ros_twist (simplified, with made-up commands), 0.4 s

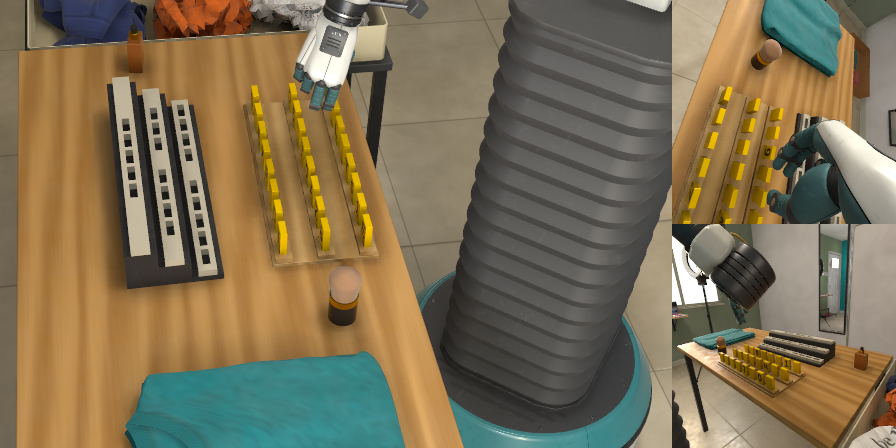R 308 -356 221, -25 -28 -92, 92 21 -32, 21, tips 15 28 124, 24 65 125, 6 65 125, -10 40 66, -21 39 59. Base. Camera 1541 267 1322, -64 -30 -71, -48 87 6

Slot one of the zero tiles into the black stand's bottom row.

twist: {linear: {x: -0.153, y: -0.052, z: -0.126}, angular: {x: -0.15, y: -0.22, z: -1.35}}
gripper: {position: 0.021}
thumb: {thumb_x: 0.000, thumb_y: 0.000, thumb_z: 0.000}
index: {index_x: 0.000, index_y: 0.000, index_z: 0.000}
middle: {middle_x: 0.000, middle_y: 0.000, middle_z: 0.000}
ring: {ring_x: 0.000, ring_y: 0.000, ring_z: 0.000}
little: {little_x: 0.000, little_y: 0.000, little_z: 0.000}
cmd_vel: {linear: {x: 0.000, y: 0.000}, angular: {z: 0.000}}
